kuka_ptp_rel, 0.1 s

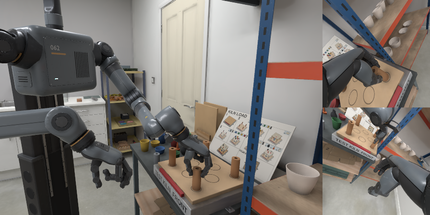R joints -2 54 -33 129 30 -55 18, 445 -169 175, 0 0 -100, 83 56 0, 50, tips 17 13 124, 27 80 125, 6 80 125, -13 40 67. L joints 35 14 -49 72 -1 -73 76, 642 58 131, 0 -1 -100, -94 -35 0, 23, tips 17 -26 124, 25 -64 125, 6 -66 125, -14 -43 56. Torso joints 881. Base. Camera 782 -541 498, -42 88 -21, 90 43 0

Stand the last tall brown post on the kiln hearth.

R: PTP_REL {A1 0.06, A2 -0.05, A3 -0.05, A4 -0.02, A5 -0.04, A6 -0.06, A7 0.03}
R: GRIP(49.7)
L: PTP_REL {A1 -0.15, A2 0.08, A3 0.00, A4 0.13, A5 -0.05, A6 0.04, A7 0.01}
L: GRIP(22.5)
L: SET_thumb({thumb_x -0.1, thumb_y 3.3, thumb_z 0.0})
L: SET_index({index_x 0.0, index_y -1.9, index_z -0.1})
L: SET_middle({middle_x 0.0, middle_y -2.8, middle_z -0.2})
